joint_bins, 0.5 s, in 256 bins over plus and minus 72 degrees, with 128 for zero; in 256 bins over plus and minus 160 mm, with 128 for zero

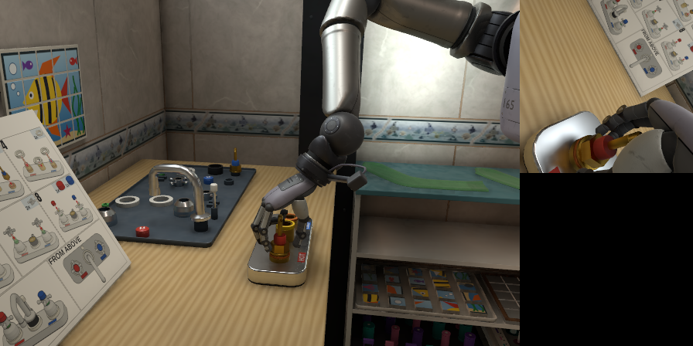R joints 112 15 37 109 45 44 -62, 496 -11 56, 0 0 -100, 100 6 0, 36, tips 13 16 104, 20 64 105, 6 64 105, -8 34 55. Torso joints 826. Base. Camera 622 707 396, -12 -95 -29, -99 12 1

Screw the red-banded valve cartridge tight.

129 128 125 124 124 114 120 26 129 144 124 127 119 126 127 119 126 128 128 126 128 128 128 128
